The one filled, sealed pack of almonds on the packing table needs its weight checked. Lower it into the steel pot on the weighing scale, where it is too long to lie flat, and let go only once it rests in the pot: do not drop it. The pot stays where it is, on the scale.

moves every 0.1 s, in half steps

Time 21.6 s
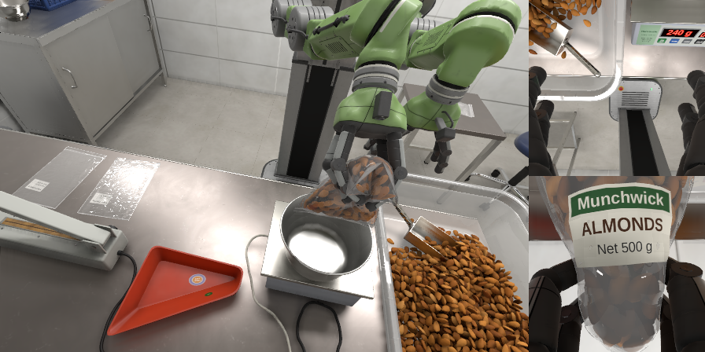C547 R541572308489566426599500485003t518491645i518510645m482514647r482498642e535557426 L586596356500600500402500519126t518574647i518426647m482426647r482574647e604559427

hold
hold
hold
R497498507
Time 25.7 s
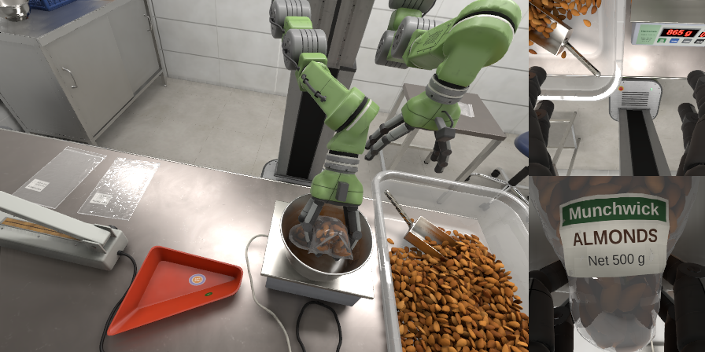C547 R540615311490577437599500485041t518470648i518526648m482526648r482477648e534570427 L586595356500600500402500519126t518574647i518426647m482426647r482574647e604559427

Rt500464499i500539499m500539498r500459500
Rt500476496i500524497m500519498r500480498
Rt500490498i500509498m500506499r500493499
Rt500502500i500499500
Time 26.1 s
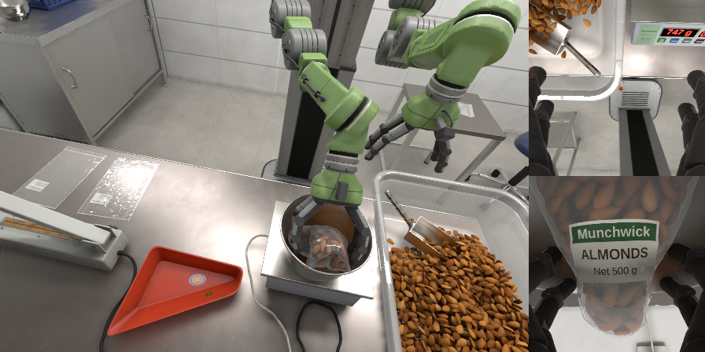C547 R540615311490577437599500485097t518443645i518555646m482553646r482449647e534570427 L586595357500600500402500519126t518574647i518426647m482426647r482574647e604559427

R499490510t500507501i500496501
R500482516
R503468524m500499500
R504454533i500499500
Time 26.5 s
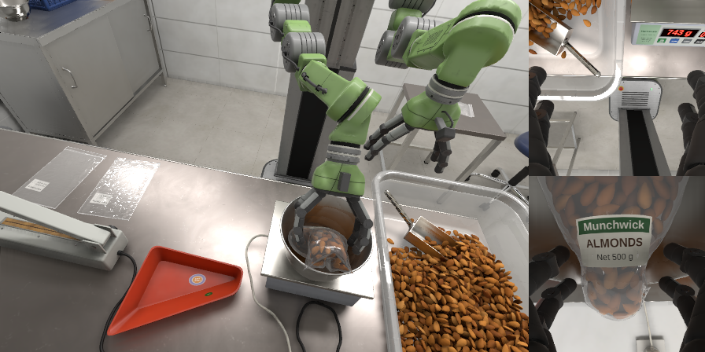C547 R541610314490577437599500485087t518449646i518552647m482552646r482449647e534572429 L586595356500600500402500519126t518574647i518426647m482426647r482574647e604559427

R504436537
R505420542
R505406539
R504402533
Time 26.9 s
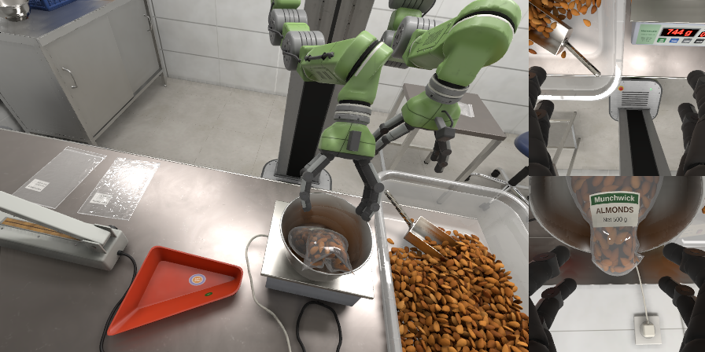C547 R542593321490577437599500485087t518449646i518551646m482551646r482449647e534573433 L586595357500600500402500519126t518574647i518426647m482426647r482574647e604559427

R503410524
R503424517
R502450511
hold
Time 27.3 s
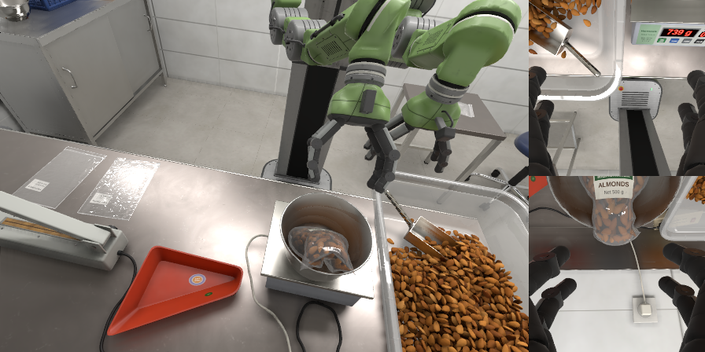C547 R542580324490577437599500485087t518449646i518551646m482551646r482449647e535566432 L586595357500600500402500519126t518574647i518426647m482426647r482574647e604559427

R498496504
hold
hold
hold
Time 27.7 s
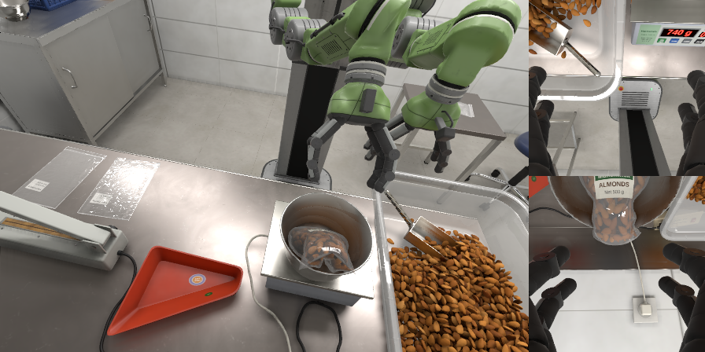C547 R542580324490577437599500485087t518449646i518551646m482551646r482449647e535566432 L586595356500600500402500519126t518574647i518426647m482426647r482574647e604559427

hold
hold
hold
hold
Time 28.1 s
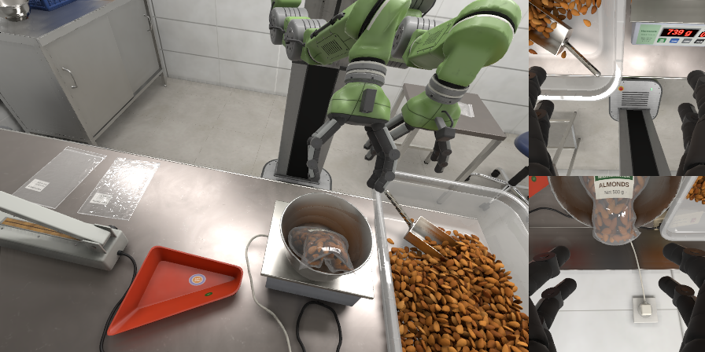C547 R542580324490577437599500485087t518449646i518551646m482551646r482449647e535566432 L586595357500600500402500519126t518574647i518426647m482426647r482574647e604559427

R499498503
hold
hold
hold
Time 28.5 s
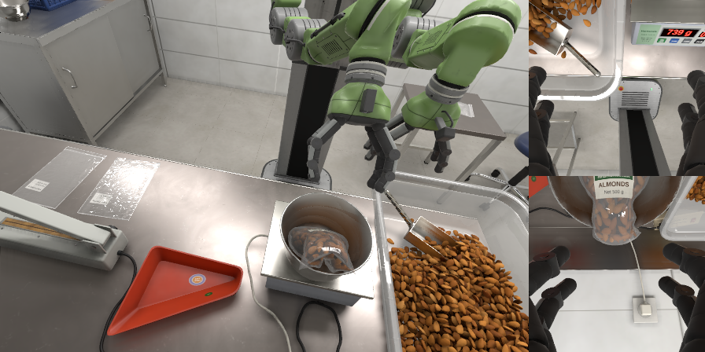C547 R542580324490577437599500485087t518449646i518551646m482551646r482449647e535566432 L586595357500600500402500519126t518574647i518426647m482426647r482574647e604559427

hold
hold
hold
hold
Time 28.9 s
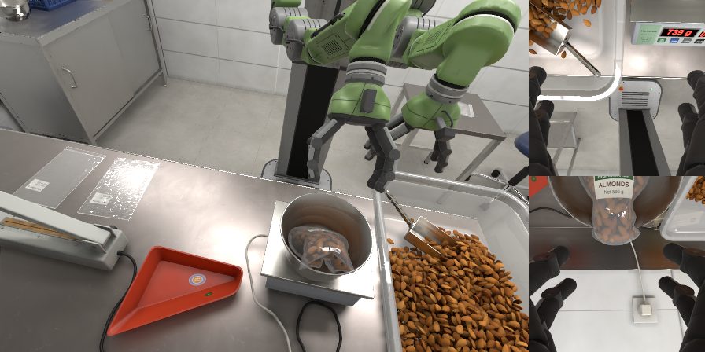C547 R542580324490577437599500485087t518449646i518551646m482551646r482449647e535566432 L586595357500600500402500519126t518574647i518426647m482426647r482574647e604559427

done
